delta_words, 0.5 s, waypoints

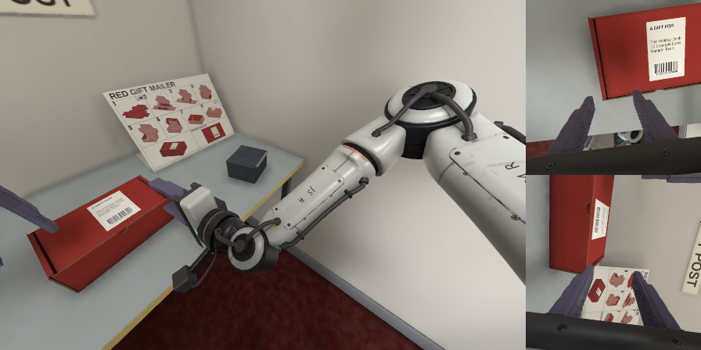R -223 292 272, -81 16 56, -13 -99 9, 60. L -400 271 150, 5 100 8, 56 -9 83, 60. Base. Head -9 40. Camera 432, 0 64 76, 100 0 0

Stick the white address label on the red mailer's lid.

R right 0 tipaway 0 L left 22 up 2 near 39 tipaway 1 tipright 1 B500500500
